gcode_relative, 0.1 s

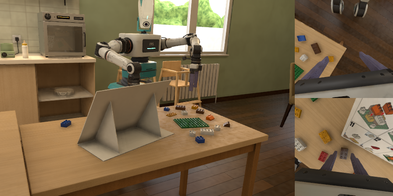R 474 -564 37, 0 0 -100, 23 -97 0, 56. L 528 2 120, 0 -1 -100, -28 96 -1, 128. Base. Camera 1327 -1545 482, -59 76 -26, 78 62 4

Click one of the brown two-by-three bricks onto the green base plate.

T1 G91 G1 X-0.1 Y0.1 Z-4.0 A0.0 B0.1 C-0.2 S56.4
